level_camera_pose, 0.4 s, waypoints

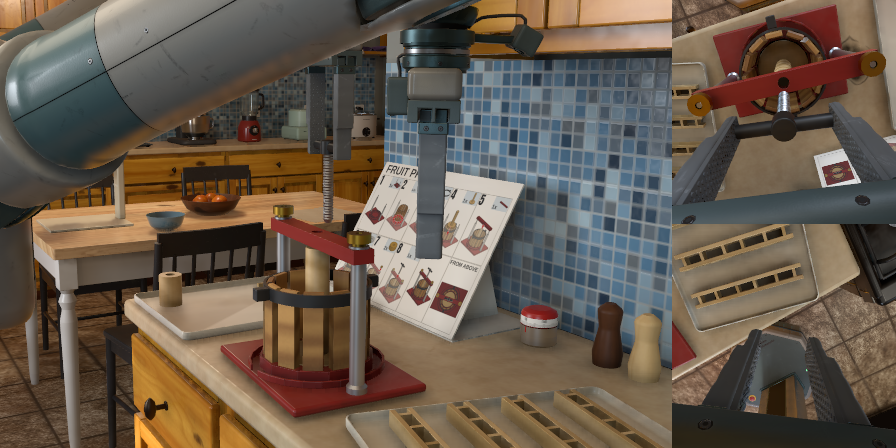R 94 156 766, 0 100 0, -13 0 -99, 44. L -10 100 1157, 0 100 0, -38 0 92, 90. Base. Camera 443, 0 18 98, 100 -1 0
R523539442500600500487500401044 L498525539500600500462500592090 B500500500

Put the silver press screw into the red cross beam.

L497525540500600500462500592079 B500501500
